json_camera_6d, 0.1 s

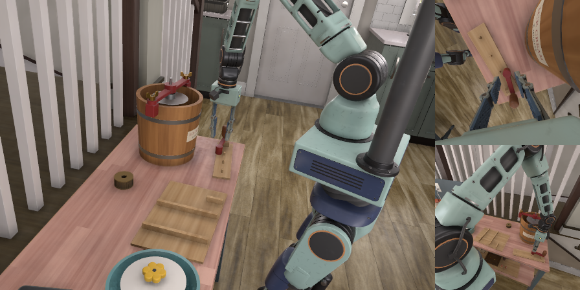R 11 -45 1334, -11 88 47, -95 -23 19, 40. Base. Camera 685, 11 -87 -47
{"arm": {"position": [0.011, -0.045, 1.334], "rotation": [-0.278, 0.425, -0.862, -0.954, -0.229, 0.194], "gripper": 0.040}, "base": [0.000, 0.000, 0.000]}

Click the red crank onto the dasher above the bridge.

{"arm": {"position": [0.010, -0.034, 1.340], "rotation": [-0.269, 0.429, -0.862, -0.955, -0.234, 0.182], "gripper": 0.040}, "base": [0.000, 0.000, 0.000]}
